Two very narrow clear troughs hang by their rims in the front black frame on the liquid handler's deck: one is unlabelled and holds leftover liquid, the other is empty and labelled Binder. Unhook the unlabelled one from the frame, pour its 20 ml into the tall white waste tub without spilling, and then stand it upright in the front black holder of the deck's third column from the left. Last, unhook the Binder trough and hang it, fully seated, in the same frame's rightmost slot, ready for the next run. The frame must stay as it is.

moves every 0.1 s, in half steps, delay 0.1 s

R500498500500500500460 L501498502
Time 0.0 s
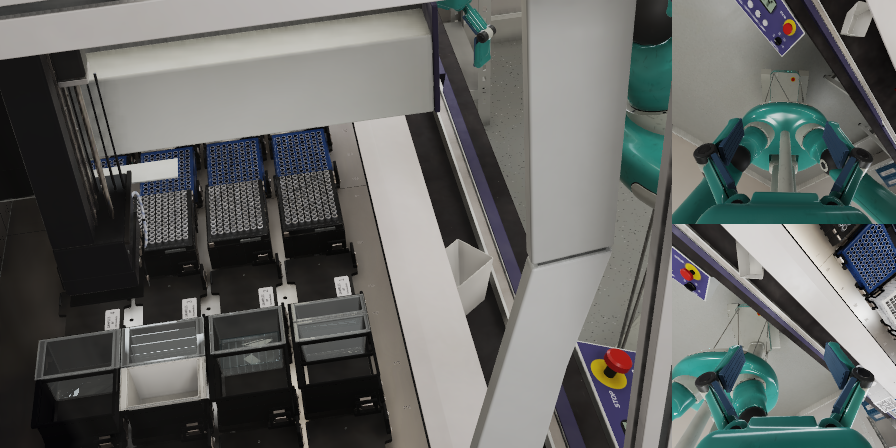C540 R522703578500600500421500561096e568647633 L599675538500600500421500562096e664643550

R493502488498504504460
R482506469494510510460
R468512449490516518460
R457518432487520524460
R453520425485522525460
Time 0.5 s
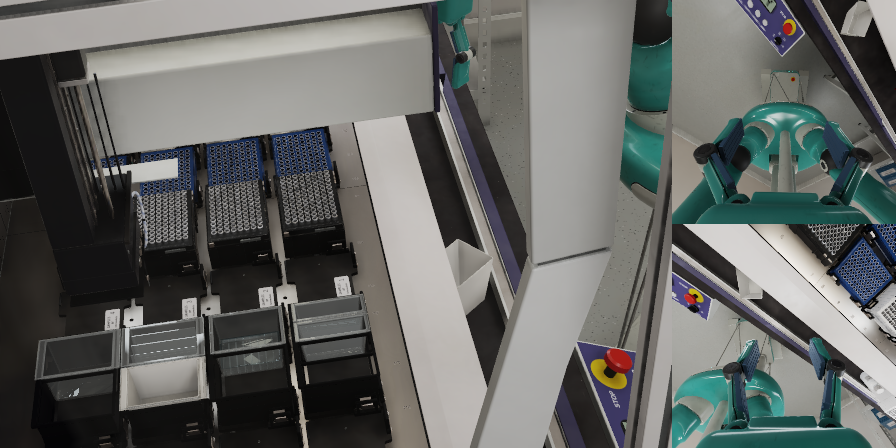C540 R516706567488599494428495569050e566648628 L599675538499600500421500562096e665643550

R452520424483524526466
R450520423484524528500
R451518422484524528500
R451520422484524528500
R452520419482524529500
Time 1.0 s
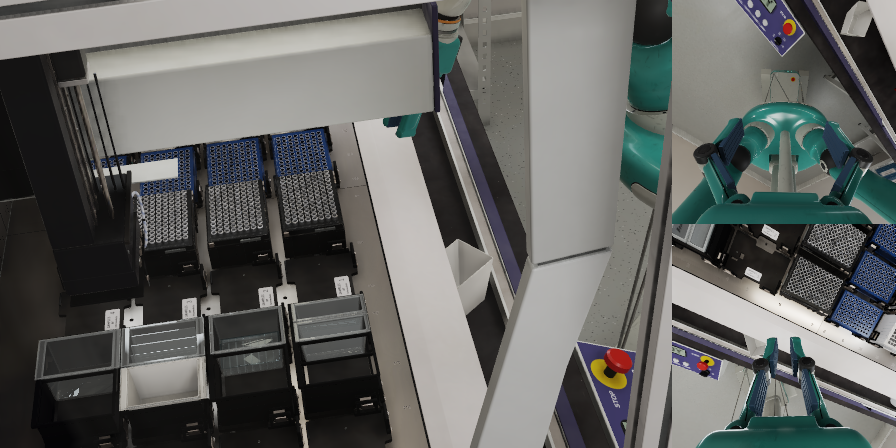C540 R502712546462592487447490584016e562652615 L599675538499600500421500562096e665643550

R452522419482524529500
R453522416484522528500
R455524413484522528500
R455526408482524529500
R456528407483524526500
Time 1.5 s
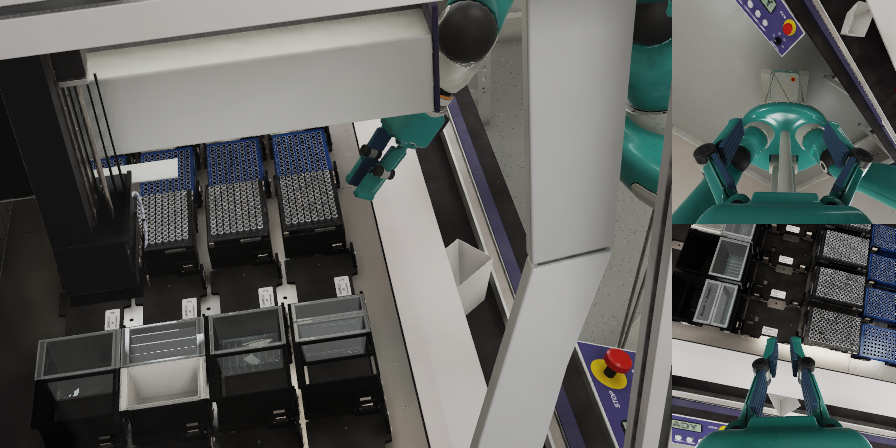C540 R489719523438577486469493595016e558663595 L599675538499600500421500562096e665643550

R461530402485522525500
R468530412487518524500
R478526424488514519500
R487518443492510514500
R493514460496506509500 L501496502
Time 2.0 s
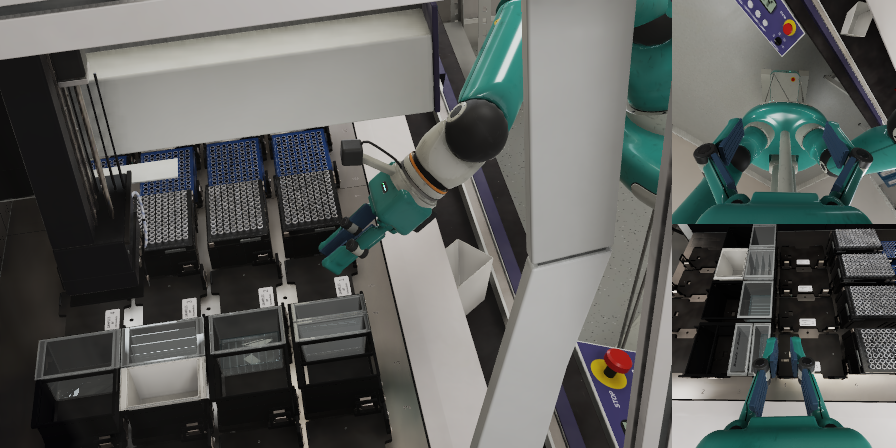C540 R482727501424564489485499599016e558686572 L599675538499600500421500562096e665643550

R496508477
hold
R502496499498500501500
hold
hold
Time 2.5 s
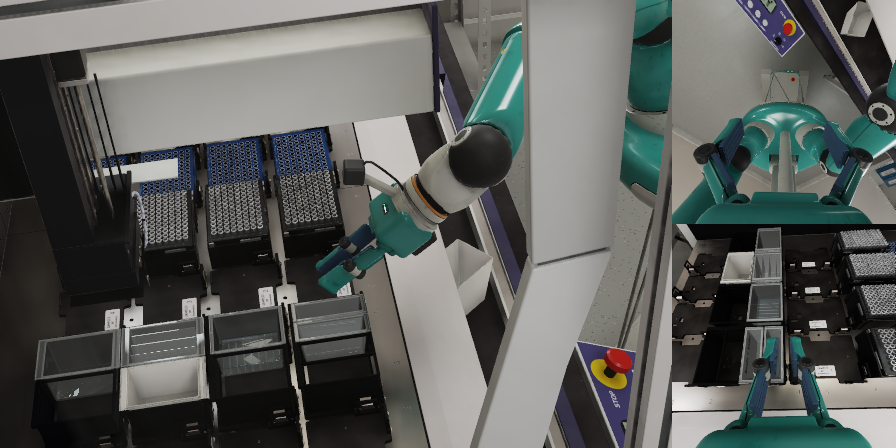C540 R481728498422562490487500599016e559691569 L599675538500600500421500562096e664643550

hold
hold
hold
hold
hold
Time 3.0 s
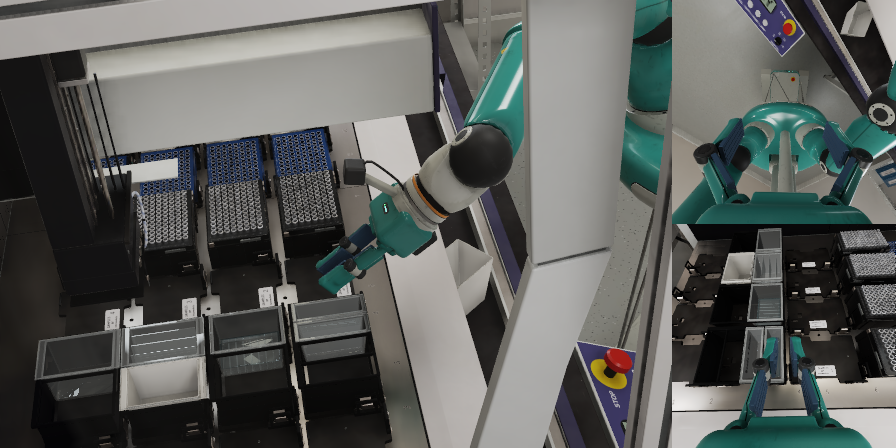C540 R481728498422562489487500599016e559691569 L599675538500600500421500562096e664643550

R495508499
R490520499499500503500
R490524499
R496518500
R498510501
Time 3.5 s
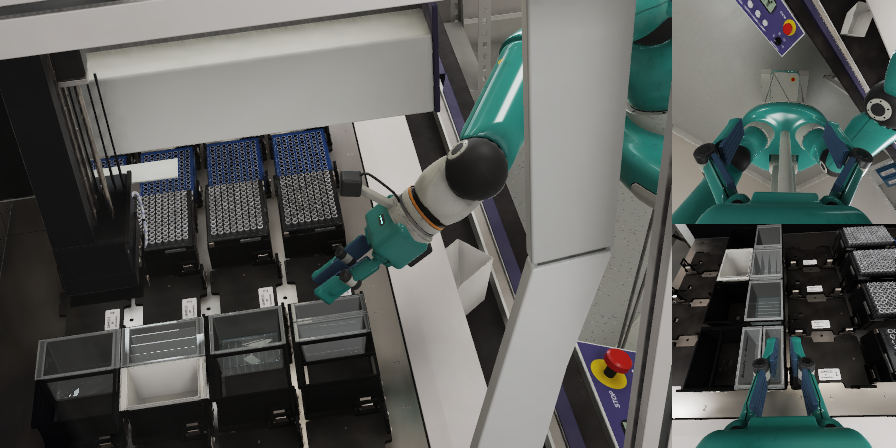C540 R479733498421561489487500599016e558694568 L599675538500600500421500562096e664643550

R501504502
hold
hold
hold
R502498499500500500484
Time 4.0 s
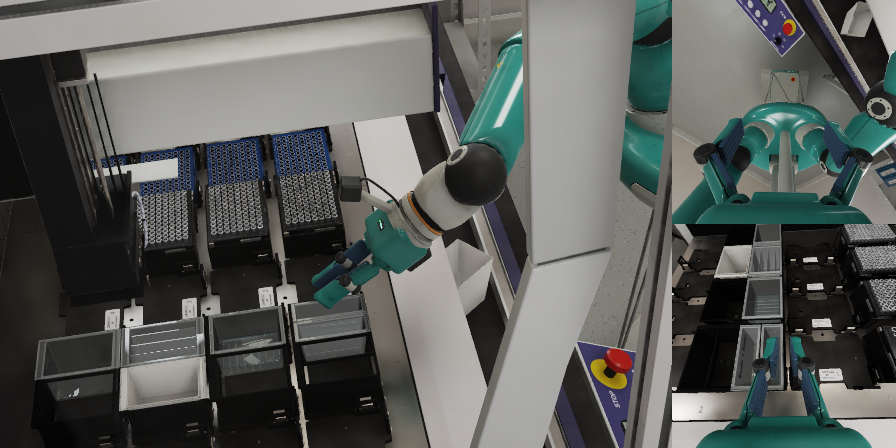C540 R479734498421561489487500599016e558694568 L599675538500600500421500562096e664643550

hold
hold
hold
hold
hold
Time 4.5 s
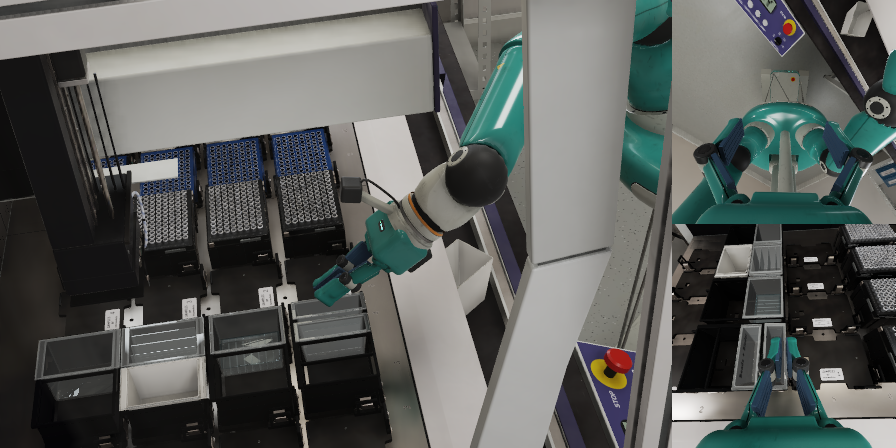C540 R479734498421561489487500599005e558695568 L599675538500600500421500562096e664643550

hold
hold
hold
R501496502
R501492502
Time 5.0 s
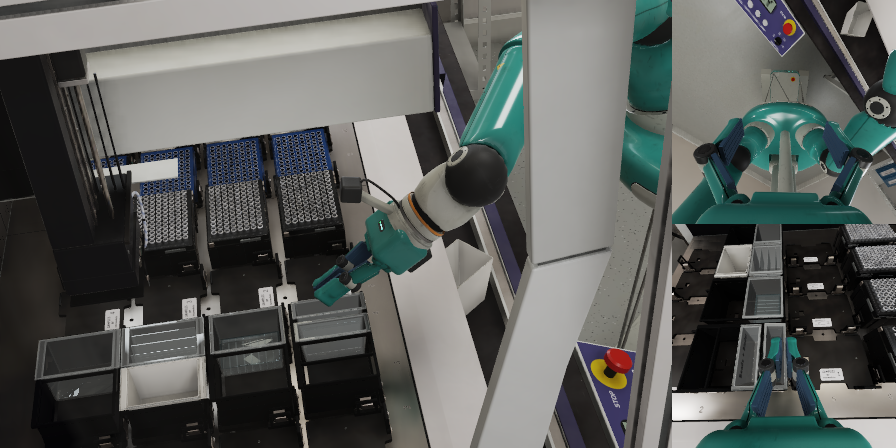C540 R479734498421561489487500599004e558695568 L599675538500600500421500562096e664643550

hold
R501494502
hold
hold
R501498502500500500510
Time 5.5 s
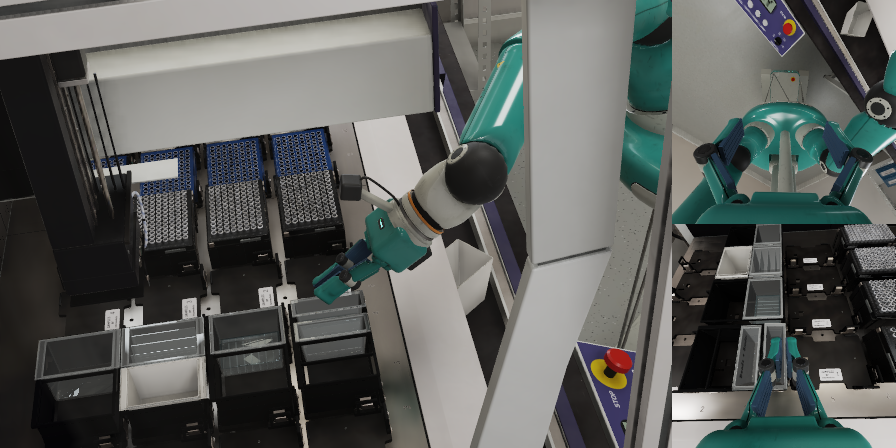C540 R479733498421561489487500599004e558694568 L599675538500600500421500562096e664643550

hold
hold
hold
hold
hold
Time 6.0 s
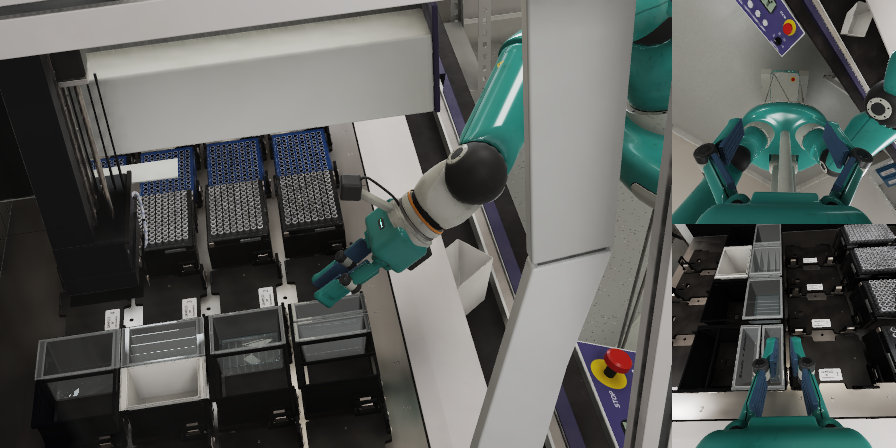C540 R479733498421561489487500599016e558694568 L599675538500600500421500562096e664643550

R501496502
R501494502
hold
hold
hold
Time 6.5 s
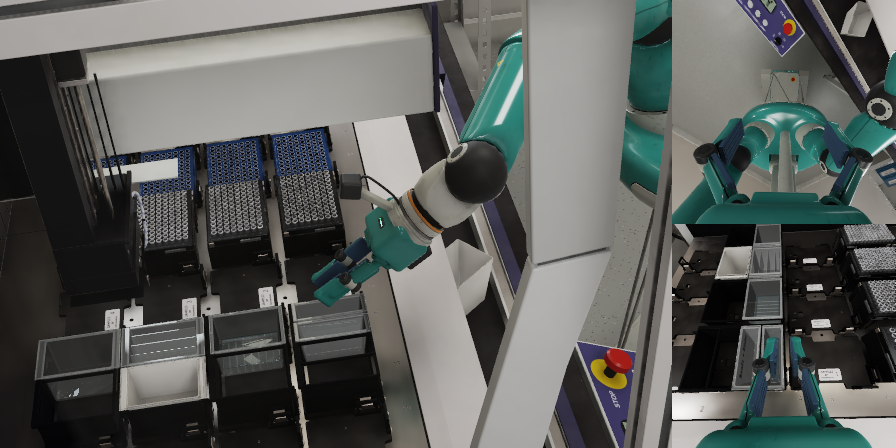C540 R479733498421561489487500599016e558694568 L599675538500600500421500562096e664643550

hold
R500500500
hold
hold
R501496502
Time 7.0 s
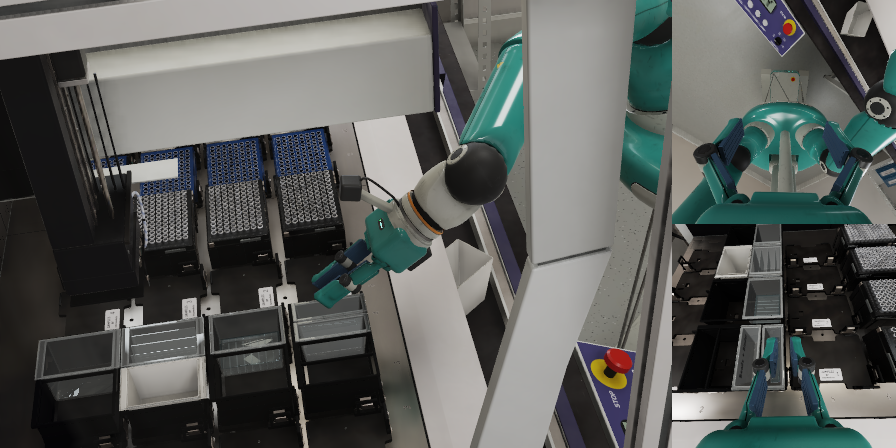C540 R479734498421561489487500599016e558694568 L599675538500600500421500562096e664643550

R501496502500500500484
hold
hold
hold
hold
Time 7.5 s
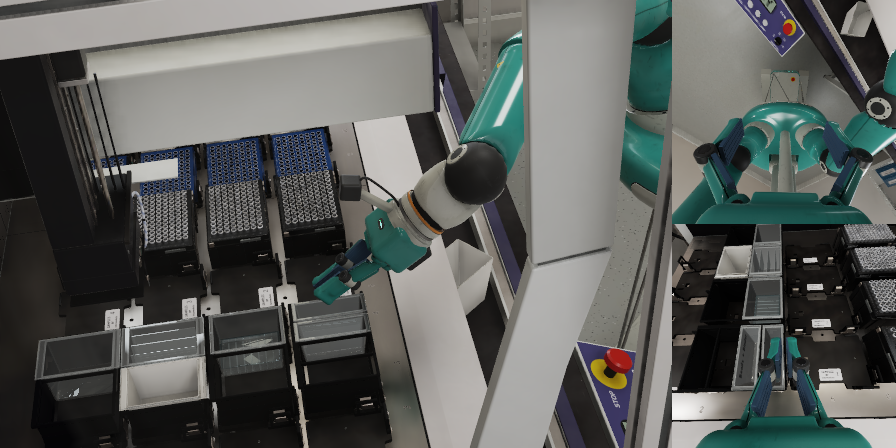C540 R479734498421561489487500599000e558694568 L599675538500600500421500562096e664643550

hold
hold
hold
R501496502500500500516
hold
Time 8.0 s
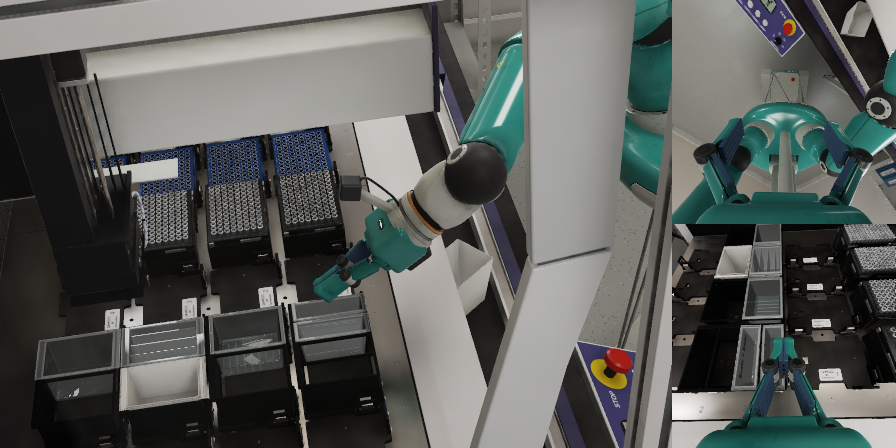C540 R479734498422561489487500599000e558694568 L599675538500600500421500562096e664643550

hold
hold
hold
hold
hold
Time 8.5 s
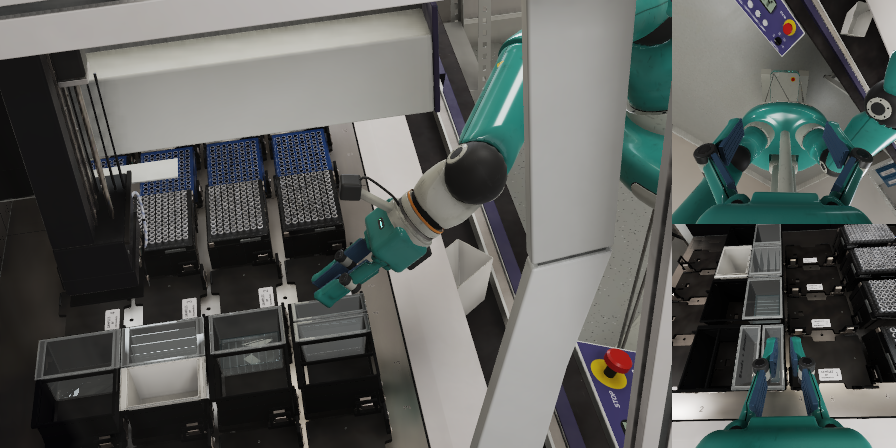C540 R479733498422561489487500599016e558694568 L599675538500600500421500562096e664643550

R501494502
hold
hold
hold
R500498500
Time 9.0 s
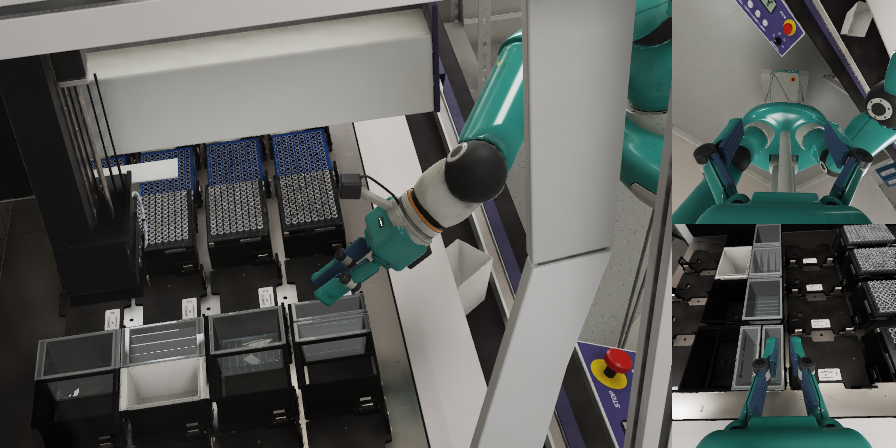C540 R479733498422561489487500599016e558694568 L599675538500600500421500562096e664643550

R500500500
hold
R501500502
hold
hold
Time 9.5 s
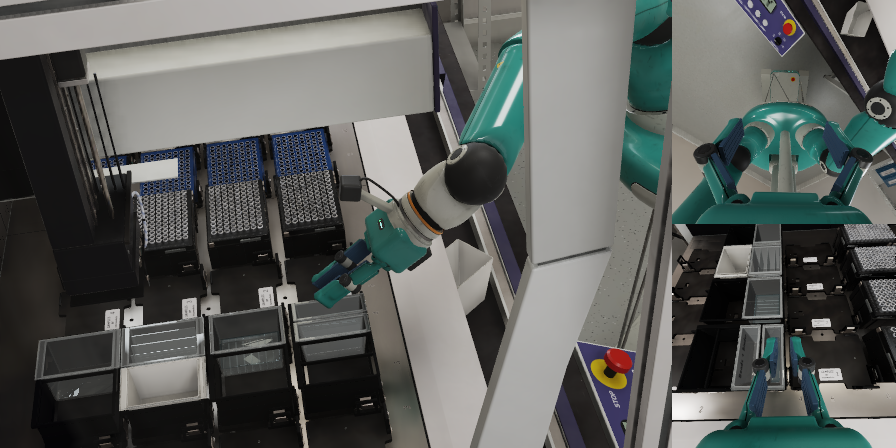C540 R479734498422561490487500599016e558694568 L599675538500600500421500562096e664643550

hold
R503496501500500500484
hold
hold
hold
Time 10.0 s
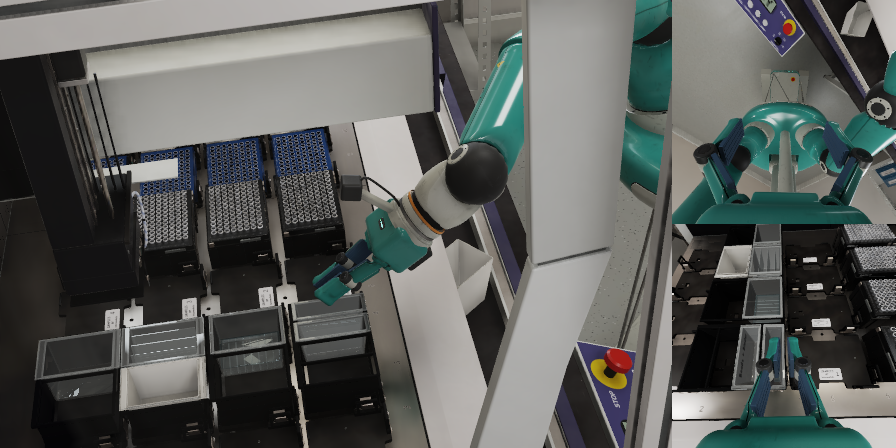C540 R480733498421561489487500599000e558694568 L599675538500600500421500562096e664643550

hold
hold
hold
hold
hold
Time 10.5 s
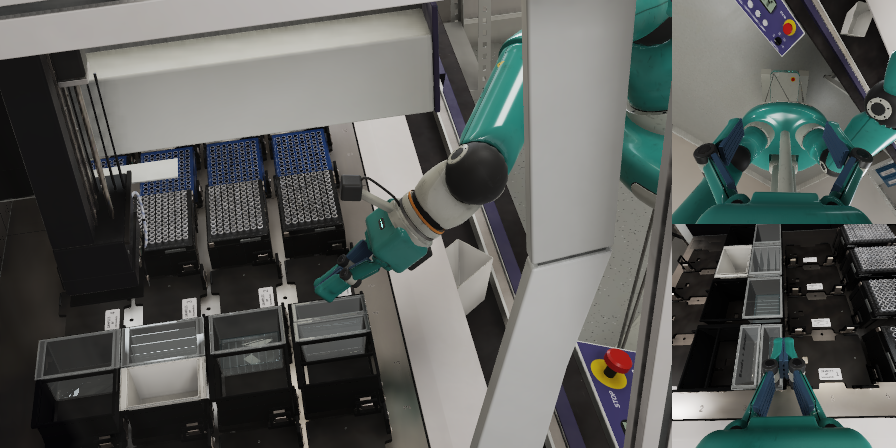C540 R480734498422561490487500599000e558694568 L599675538500600500421500562096e664643550

R500498500500500500516
hold
hold
hold
hold
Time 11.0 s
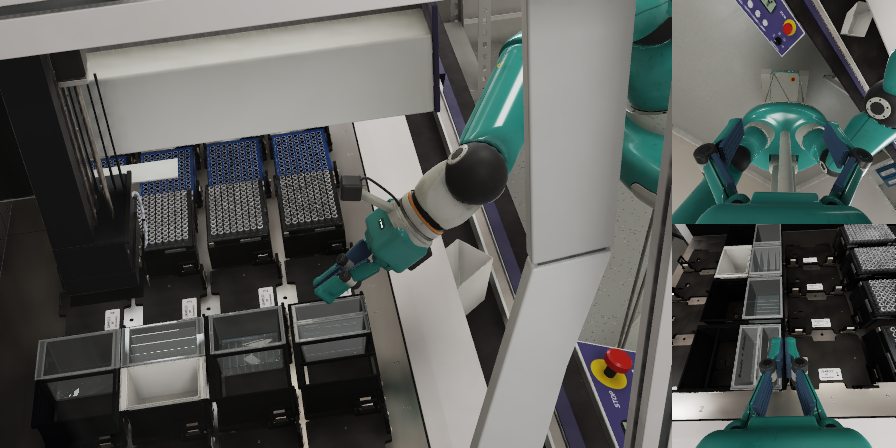C540 R479733498421561490487500599013e558694568 L599675538500600500421500562096e664643550

hold
R500498500
R500496500
R501494502
hold
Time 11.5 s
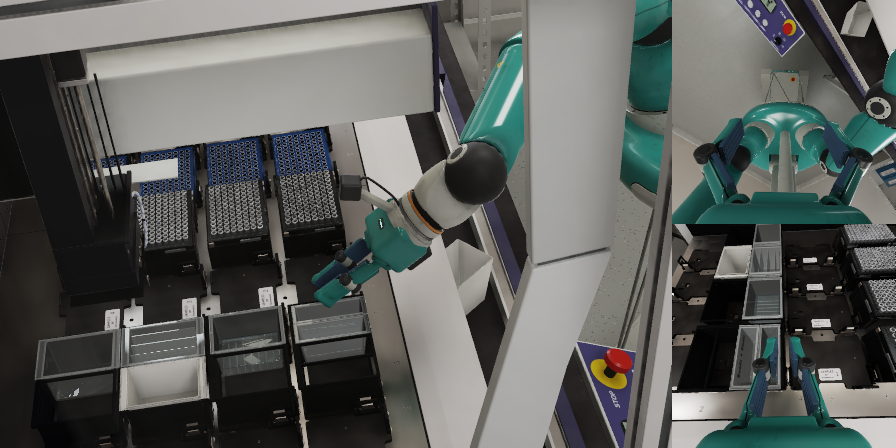C540 R479733498422561490487500599016e558694568 L599675538500600500421500562096e664643550

hold
hold
R500498500
R500500500
R501502502
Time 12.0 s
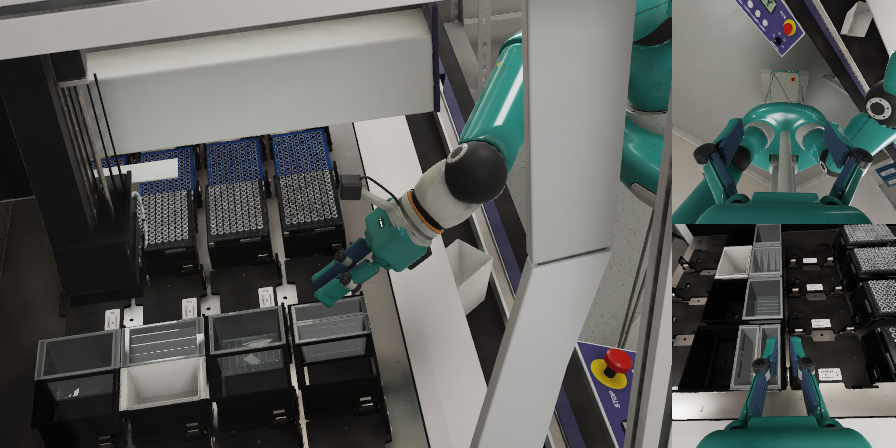C540 R479733498422561490487500599016e558694568 L599675538500600500421500562096e664643550

L501498502
hold
hold
R500500500500500500484
hold
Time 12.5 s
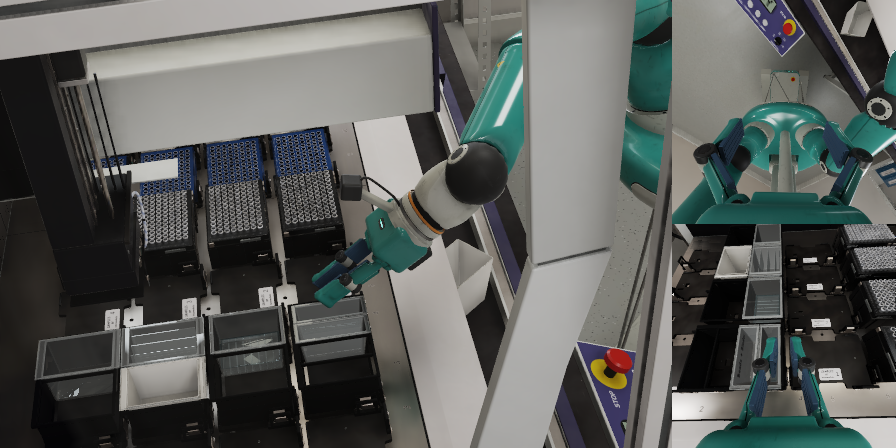C540 R479734498421561489487500599015e558694568 L599675538500600500421500562096e664643550

hold
hold
hold
hold
hold
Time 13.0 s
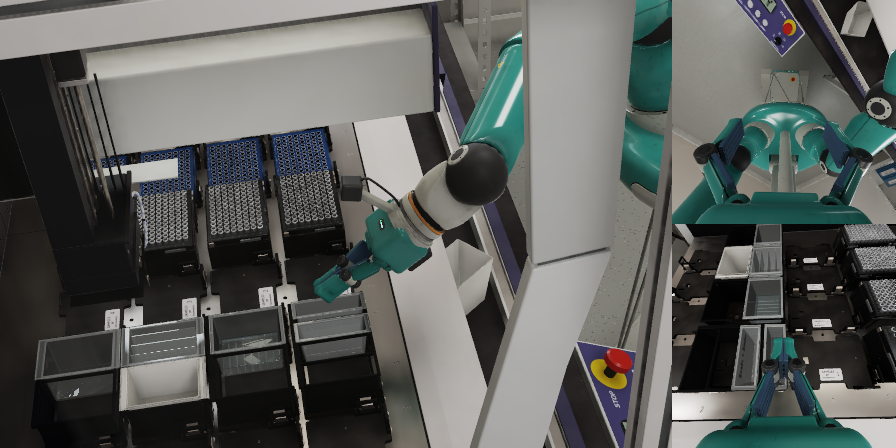C540 R479734498421561489487500599000e558694568 L599675538499600500421500562096e664643550

hold
R501498502500500500510
hold
hold
R501500502
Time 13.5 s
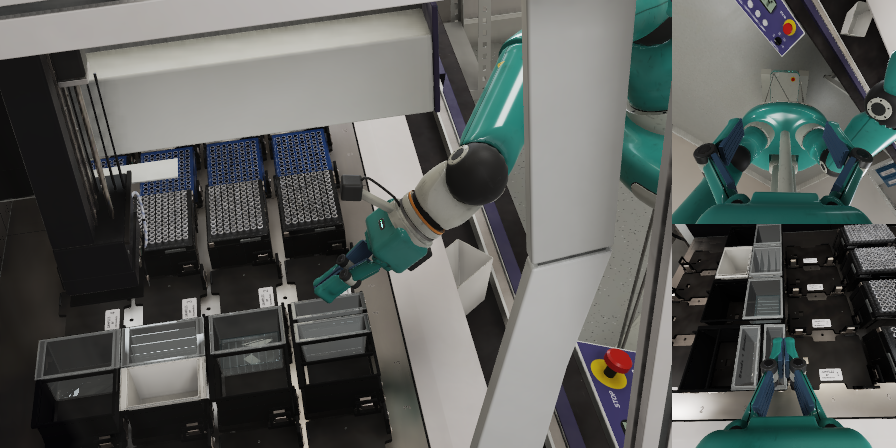C540 R479733498421561489487500599012e558694568 L599675538500600500421500562096e664643550

hold
hold
R501494502
R501492502
hold
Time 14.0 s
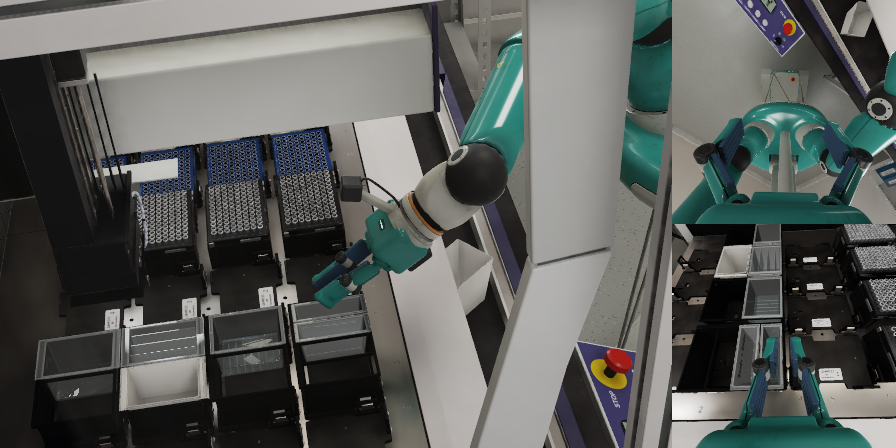C540 R479734498421561489487500599016e558694568 L599675538500600500421500562096e664643550

hold
R500496500
hold
hold
R501498502
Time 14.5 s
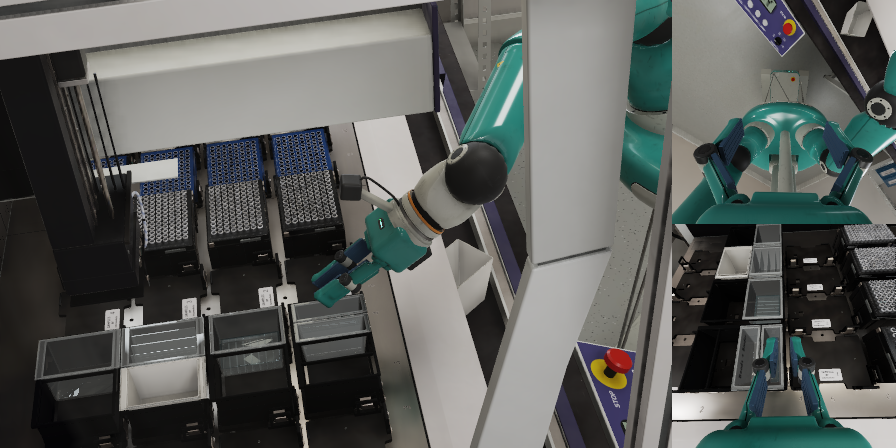C540 R479733498421561489487500599016e558694568 L599675538500600500421500562096e664643550

R501500502
R501500502
hold
hold
R500498500500500500484
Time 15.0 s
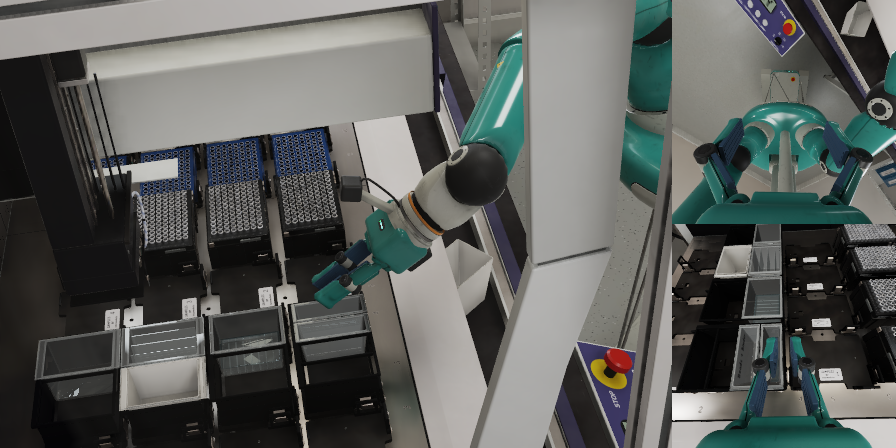C540 R479734498421561489487500599016e558694568 L599675538500600500421500562096e664643550

hold
hold
R501496502
hold
hold
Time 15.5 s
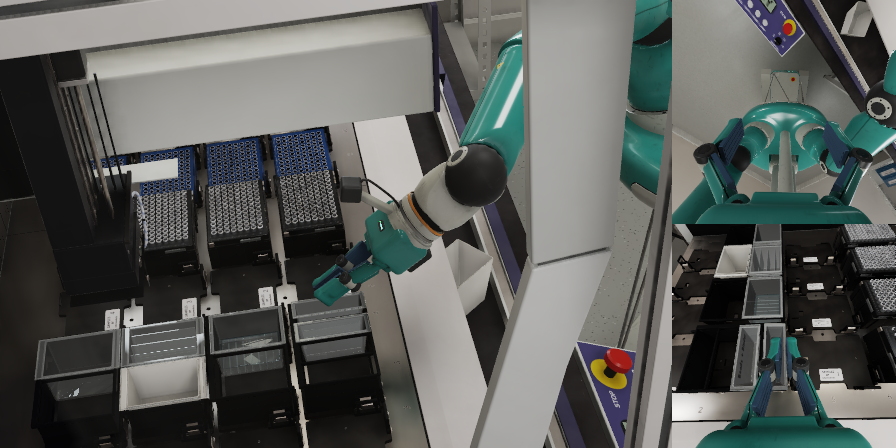C540 R479734498421561489487500599005e558694568 L599675538500600500421500562096e664643550

hold
hold
R500484500505500501500
R502472499510500501500
R504456500507500500500
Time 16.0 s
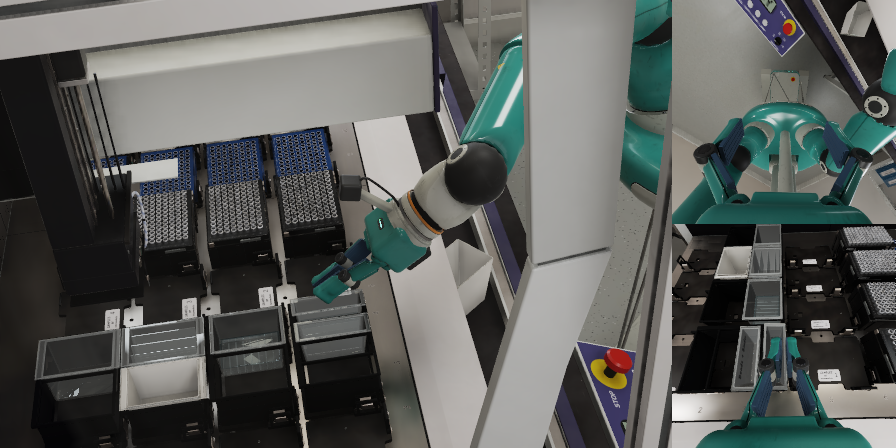C540 R479731498421561492486496599005e559697566 L599675538500600500421500562096e664643550

R507444503
R508438509
R510442513
R516454519501506502500
R525470527501512502500
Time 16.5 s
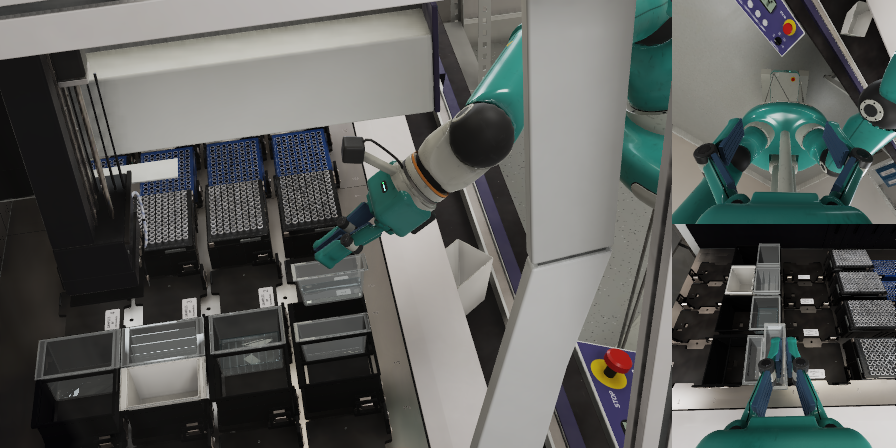C540 R482718500421561494488495599005e561692567 L599675538500600500421500562096e664643550

R536484541499514503500
R547494556499516503500
R553502566499518503500
R555510570501520502500
R553522566501520502500
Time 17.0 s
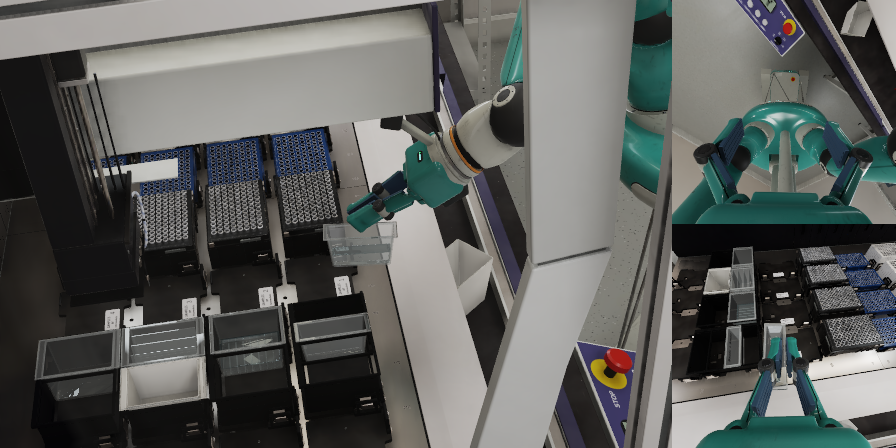C540 R494717515419558505503495600005e564672579 L599675538500600500421500562096e664643550

R547538560501518502500
R535556544501512502500
R521568527503508501500
R510564513
R505550504
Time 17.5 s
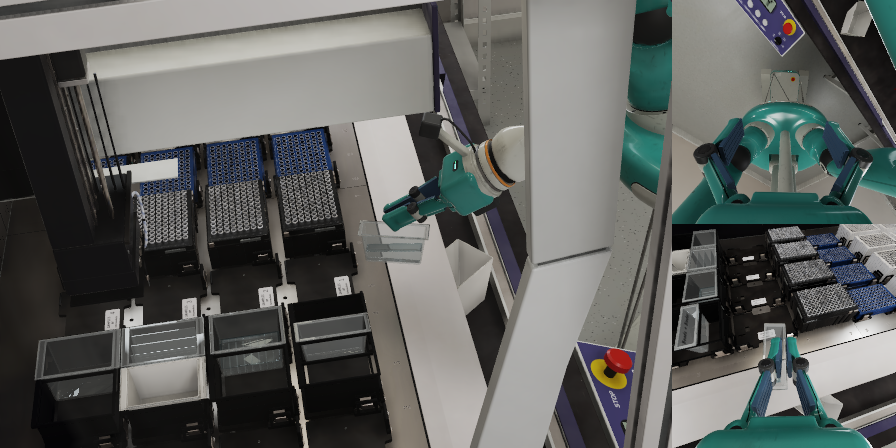C540 R502732525419556514513494599005e564670581 L599675538500600500421500562096e664643550

R501530502
R501514502
R501504502499500498500
hold
hold
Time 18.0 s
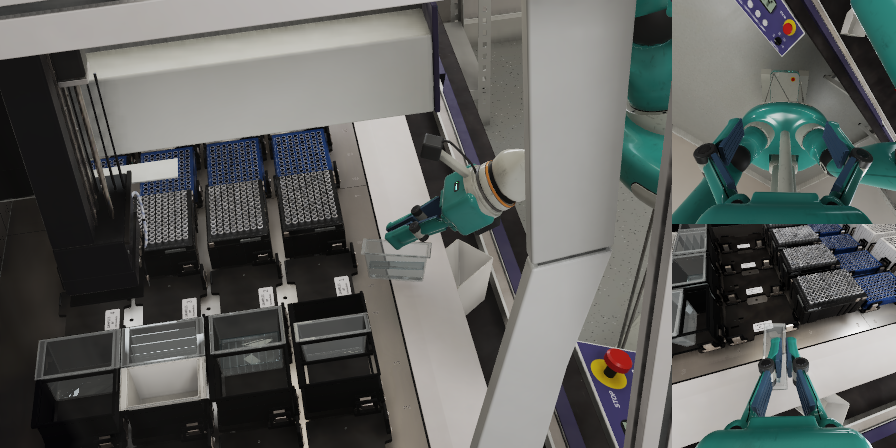C540 R502737525419557514513494599005e563672580 L599675538500600500421500562096e664643550

R500496500500500500510
R500496500500500500508
hold
hold
R501498502498500501500
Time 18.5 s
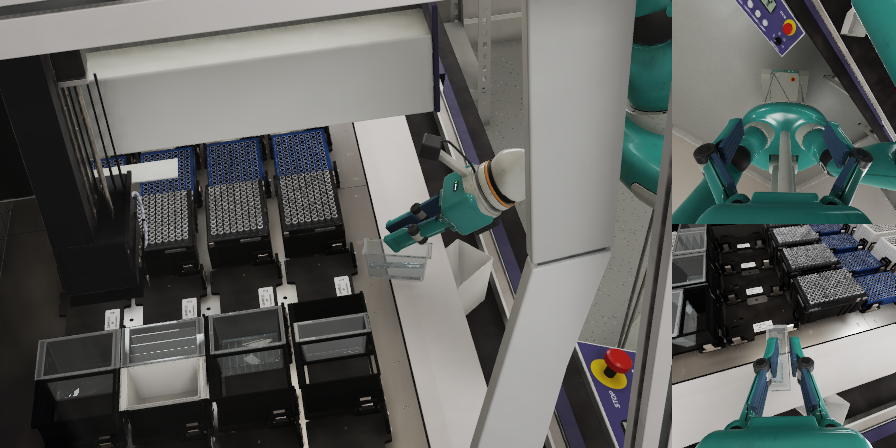C540 R502737525419557514513494599014e563672580 L599675538500600500421500562096e664643550

R501500502495500499500
R499504503487500494500
R498504504484500493500
R499502503487498494500
R501500502492498495500
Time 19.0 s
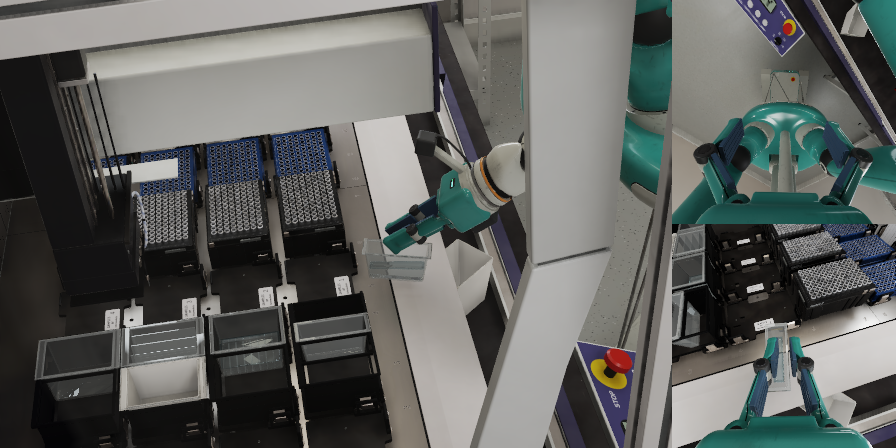C540 R502738525421561508512504599014e562669583 L599675538500600500421500562096e664643550

R501498502496500498500
hold
R500498500500500500486
hold
hold
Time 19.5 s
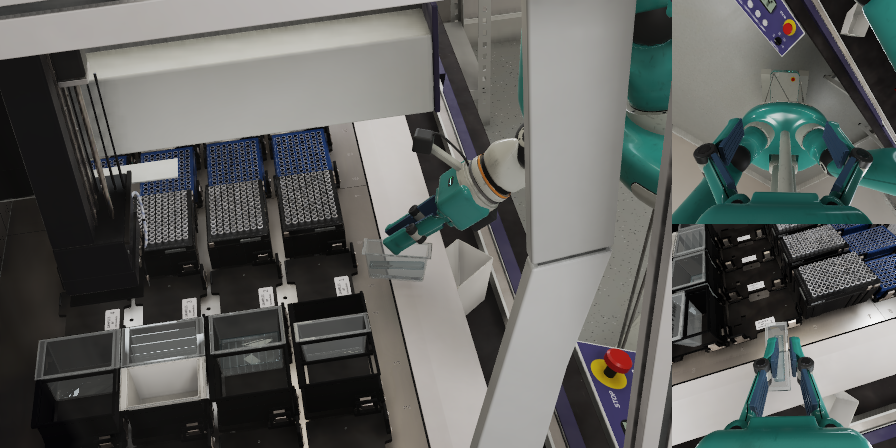C540 R502738525422562506512505599008e562669584 L599675538500600500421500562096e664643550

hold
hold
hold
R507480503499502498500
R515464505499508494500
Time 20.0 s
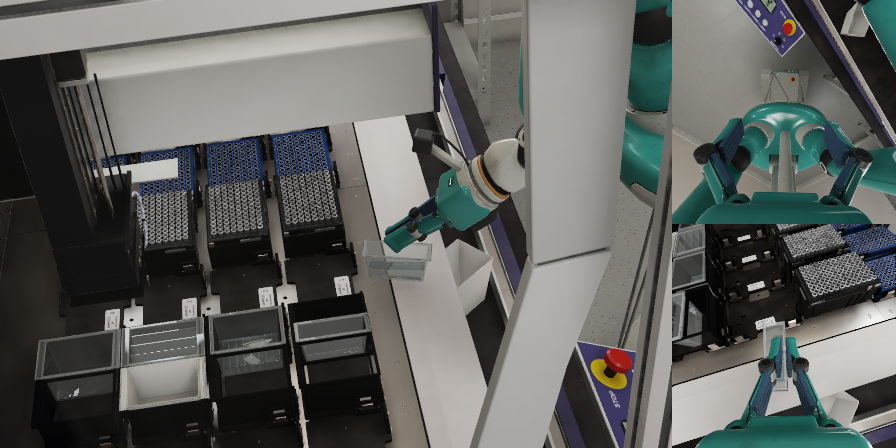C540 R502737525422563507513505599004e562668584 L599675538500600500421500562096e664643550

R529460510495516484500
R541468515492522479500
R547478516490526476500
R546484519490528476500
R546488519488528477500
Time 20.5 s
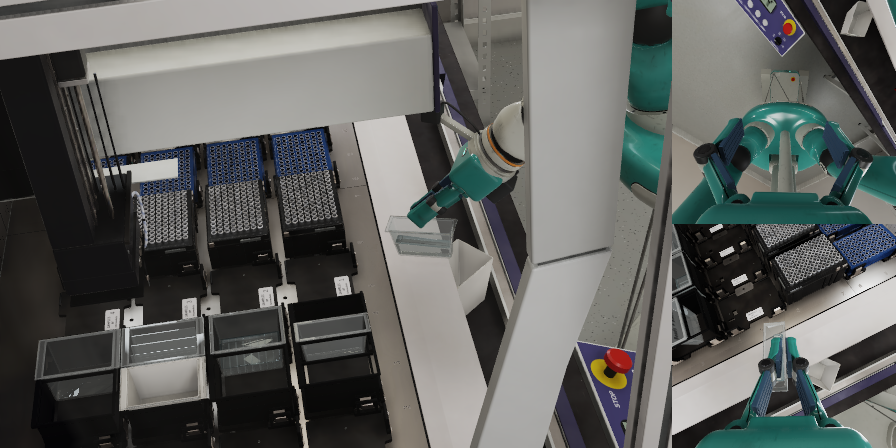C540 R512730529438577516534508594004e565664587 L599675538500600500421500562096e664643550

R543492518488528477500
R540494516488530479500
R537496515487530482500
R534502515487530482500
R530504512486532485500
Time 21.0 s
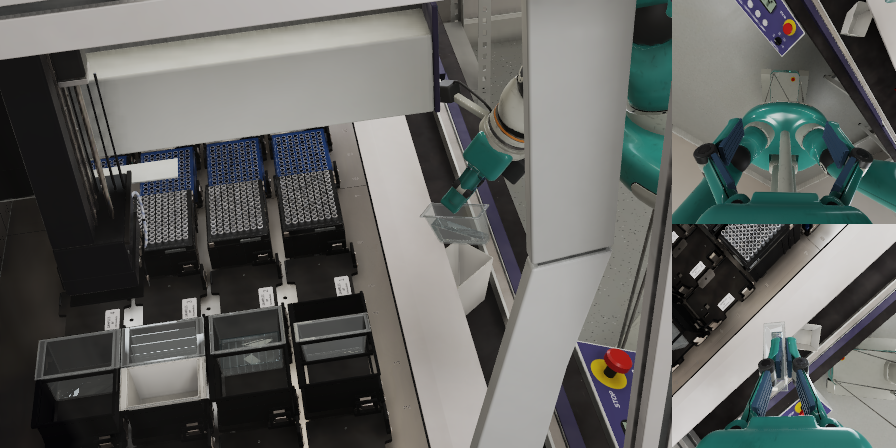C540 R523730533458589520559510580004e566662589 L599675538500600500421500562096e664643550

R526508512487534487500
R523512512488534488500
R521514508488534488500
R518516508488534491500
R516516507489532493500
